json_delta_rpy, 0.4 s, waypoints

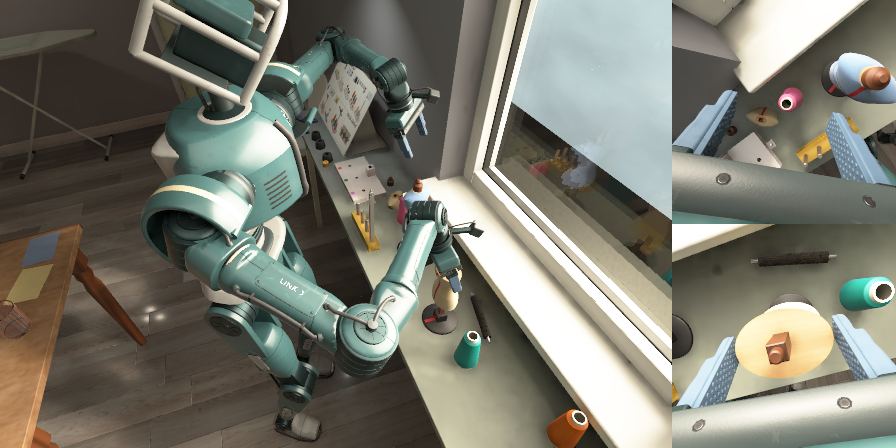R 478 -8 207, 30 13 -94, 41 -91 0, 82. L 375 324 335, 33 10 -94, -36 -90 -22, 80. Base. Camera 391 -597 941, -20 68 -71, 98 20 -8

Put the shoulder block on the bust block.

{"right": {"position": {"x": 0.3, "y": 0.1, "z": -0.1}, "rotation": {"roll": 0.0, "pitch": 0.1, "yaw": 0.0}, "grip": 0.91}, "left": {"position": {"x": 0.1, "y": 0.0, "z": 0.1}}, "base": {"forward": -0.2, "left": 0.0, "turn_left": 0.0}}
